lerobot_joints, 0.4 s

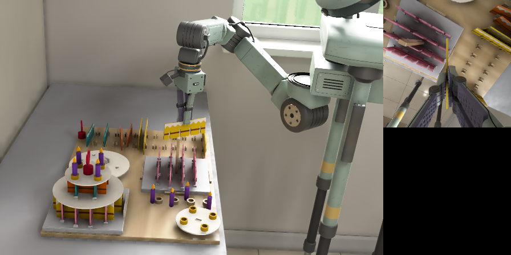R joints 42 114 -65 116 -57 99 42, 566 151 954, 0 0 -100, 63 -77 0, 2. Torso joints 544. Camera 336 1499 1570, 14 -89 -43, -98 -19 7
{"j1.pos": 42.2, "j2.pos": 114.2, "j3.pos": -65.5, "j4.pos": 115.9, "j5.pos": -57.3, "j6.pos": 99.4, "j7.pos": 42.4, "grip.pos": 2, "t1.pos": 543.8}

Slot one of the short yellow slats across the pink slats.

{"j1.pos": 37.2, "j2.pos": 115.6, "j3.pos": -67.8, "j4.pos": 112.7, "j5.pos": -57.6, "j6.pos": 98.5, "j7.pos": 61.0, "grip.pos": 0, "t1.pos": 544.5}
